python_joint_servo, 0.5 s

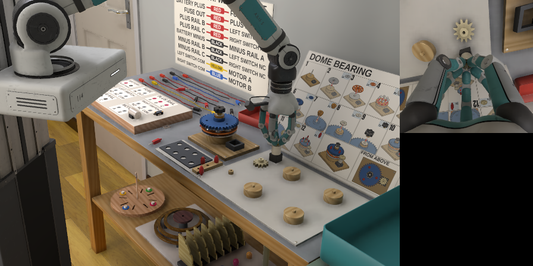R joints -36 58 81 0 41 -38, 562 359 68, 0 0 -100, 27 96 0, 16, tips 0 -16 147, 15 -5 147, 9 13 146, -10 13 146, -15 -5 147. Torso joints 815. Base. Camera 686 -938 682, -24 87 -42, 96 27 0
arm.servo_j([-0.620, 1.020, 1.411, -0.003, 0.710, -0.672])
arm.gripper.move(0.016)
arm.move_thumb(0.000, -0.016, 0.147)
arm.move_index(0.015, -0.005, 0.147)
arm.move_middle(0.009, 0.013, 0.146)
arm.move_ring(-0.010, 0.013, 0.146)
arm.move_little(-0.015, -0.005, 0.147)
torso.move(0.815)
base.move(0.000, 0.000, 0.000)

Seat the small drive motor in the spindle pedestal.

arm.servo_j([-0.620, 1.034, 1.403, -0.003, 0.703, -0.672])
arm.gripper.move(0.007)
arm.move_thumb(0.000, -0.011, 0.147)
arm.move_index(0.012, -0.003, 0.146)
arm.move_middle(0.007, 0.010, 0.147)
arm.move_ring(-0.008, 0.010, 0.147)
arm.move_little(-0.005, -0.002, 0.147)
